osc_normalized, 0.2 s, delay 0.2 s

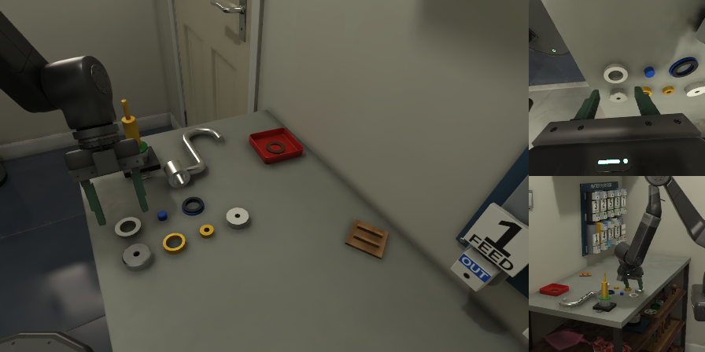R 443 -102 52, -15 -48 -86, 96 -29 0, 61. Base. Camera 324 -521 481, 58 48 -66, 68 -73 7

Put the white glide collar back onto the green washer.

[0.001, -0.001, -0.097, 0.013, 0.000, 0.000, -0.05, 0.000, 0.000, 0.000]
